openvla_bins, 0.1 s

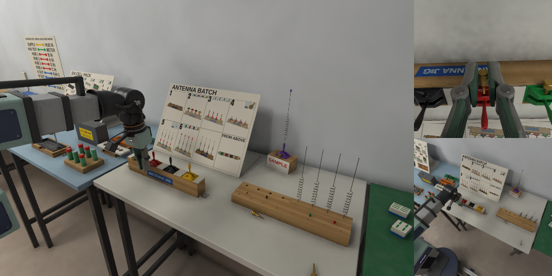R -209 91 803, 7 88 48, -83 -21 51, 10. Base. Camera 476, -2 -91 -41

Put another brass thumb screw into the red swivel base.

128 128 129 128 128 128 0 128 128 128
